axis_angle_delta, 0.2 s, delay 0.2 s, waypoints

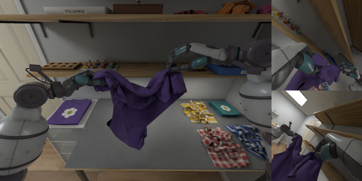R 606 -167 1355, 32 58 -75, 37 66 66, 0, tips 23 68 148, 31 87 154, 5 87 153. L 591 125 1310, -2 -99 -12, -100 2 1, 0, tips 24 -46 154, 30 -65 156, 11 -61 155. Base. Head 0 32. Camera 173 0 1520, 85 0 -52, 0 -100 0

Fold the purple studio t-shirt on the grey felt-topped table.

right position: 0.0 0.0 -5.0; rotation: -0.81 0.49 -0.32 5.6; thumb: 0.3 2.1 -1.3; index: -0.1 -2.0 -0.7; middle: 0.0 -0.6 -0.2
left position: 0.0 -2.0 8.0; rotation: 0.99 -0.12 0.05 1.2; thumb: 0.3 -4.1 -2.0; index: -0.2 2.9 -1.4; middle: -0.4 1.3 -0.8
base: 0.0 0.0 0.0
head: -0.1 0.0
